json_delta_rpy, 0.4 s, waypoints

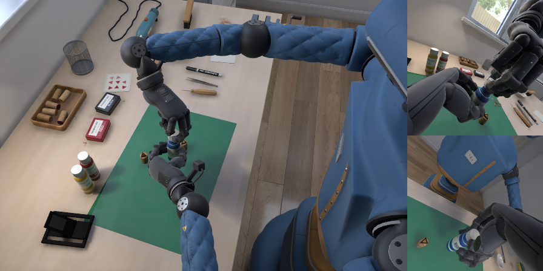R 576 -16 167, 2 24 -97, -91 41 8, 21, tips 17 27 124, 25 65 124, 6 64 124, -14 43 57. L 580 0 108, 2 -90 -44, -100 -2 -2, 30, tips 18 -22 124, 25 -68 125, 6 -68 124, -14 -43 56. Camera 369 458 863, 15 -56 -81, -97 -25 -1

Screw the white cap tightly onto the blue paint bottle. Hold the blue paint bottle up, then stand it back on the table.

{"right": {"position": {"x": 0.0, "y": 0.6, "z": -2.7}, "rotation": {"roll": -0.3, "pitch": -0.1, "yaw": -0.8}, "grip": 0.06, "thumb": {"thumb_x": 0.9, "thumb_y": 10.9, "thumb_z": -3.0}, "index": {"index_x": 0.0, "index_y": -4.7, "index_z": -0.5}, "middle": {"middle_x": 0.0, "middle_y": -5.2, "middle_z": -1.9}, "ring": {"ring_x": 0.1, "ring_y": 0.1, "ring_z": 0.0}}, "left": {"position": {"x": -0.1, "y": 3.9, "z": 1.7}, "rotation": {"roll": 4.4, "pitch": -0.3, "yaw": 0.0}, "grip": 0.16, "thumb": {"thumb_x": 1.2, "thumb_y": -10.8, "thumb_z": -1.8}, "index": {"index_x": 0.0, "index_y": 5.0, "index_z": -1.1}, "middle": {"middle_x": 0.0, "middle_y": 5.0, "middle_z": -1.6}, "ring": {"ring_x": 0.2, "ring_y": -0.1, "ring_z": 0.0}}}
